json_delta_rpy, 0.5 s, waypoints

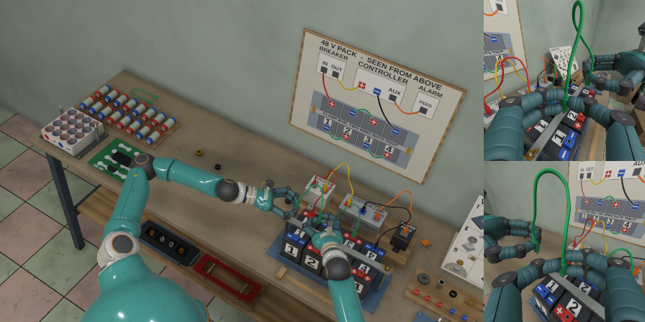R 618 -60 286, 58 78 -24, 81 -58 8, 3, tips 0 -12 128, 12 7 130, -12 9 130. L 604 15 277, 68 -71 -19, -72 -69 2, 3, tips 0 12 131, 12 -7 131, -12 -10 132. Base. Camera -288 -600 1603, 49 48 -73, 74 -67 5

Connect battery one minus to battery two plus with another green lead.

{"right": {"position": {"x": 2.9, "y": -17.2, "z": -90.6}, "rotation": {"roll": -2.6, "pitch": 1.3, "yaw": 4.2}, "grip": 0.00, "thumb": {"thumb_x": 0.0, "thumb_y": 21.5, "thumb_z": -15.9}, "index": {"index_x": 0.0, "index_y": -19.5, "index_z": -13.4}, "middle": {"middle_x": 0.0, "middle_y": -19.9, "middle_z": -13.5}}, "left": {"position": {"x": -5.6, "y": -25.7, "z": -85.2}, "rotation": {"roll": -0.7, "pitch": 1.3, "yaw": 1.9}, "grip": 0.00, "thumb": {"thumb_x": 0.0, "thumb_y": -19.1, "thumb_z": -14.2}, "index": {"index_x": 0.0, "index_y": 14.0, "index_z": -9.1}, "middle": {"middle_x": 0.0, "middle_y": 17.9, "middle_z": -11.2}}}
